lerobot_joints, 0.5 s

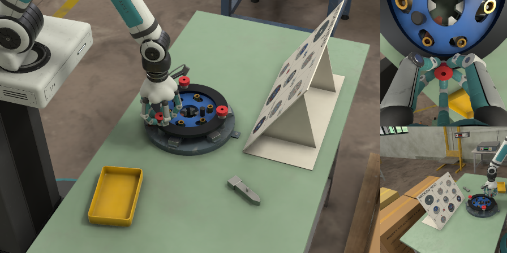R joints -8 20 133 0 26 94, 435 56 888, 0 0 -100, 9 -100 0, 28, tips 0 -23 145, 21 -6 145, 13 17 145, -13 18 145, -21 -7 145. Torso joints 698. Base. Camera 963 -1196 2108, -24 69 -68, 95 31 -2
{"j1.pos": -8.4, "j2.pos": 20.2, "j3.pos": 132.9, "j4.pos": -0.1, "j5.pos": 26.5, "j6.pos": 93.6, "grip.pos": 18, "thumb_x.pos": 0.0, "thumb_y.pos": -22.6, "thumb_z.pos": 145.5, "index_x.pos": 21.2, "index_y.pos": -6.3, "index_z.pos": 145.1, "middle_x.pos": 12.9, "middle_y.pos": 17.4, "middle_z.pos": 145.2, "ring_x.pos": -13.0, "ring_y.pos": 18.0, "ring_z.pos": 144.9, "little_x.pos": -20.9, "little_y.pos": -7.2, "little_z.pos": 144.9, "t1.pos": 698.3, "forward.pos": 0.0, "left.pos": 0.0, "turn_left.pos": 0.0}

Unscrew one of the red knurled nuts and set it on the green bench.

{"j1.pos": -8.3, "j2.pos": 20.1, "j3.pos": 133.0, "j4.pos": 0.2, "j5.pos": 26.7, "j6.pos": 33.9, "grip.pos": 9, "thumb_x.pos": 0.0, "thumb_y.pos": -14.9, "thumb_z.pos": 141.7, "index_x.pos": 10.3, "index_y.pos": -4.2, "index_z.pos": 140.1, "middle_x.pos": 6.3, "middle_y.pos": 8.5, "middle_z.pos": 139.3, "ring_x.pos": -5.9, "ring_y.pos": 8.9, "ring_z.pos": 139.0, "little_x.pos": -10.3, "little_y.pos": -3.3, "little_z.pos": 139.1, "t1.pos": 698.5, "forward.pos": -0.2, "left.pos": 0.1, "turn_left.pos": 0.0}
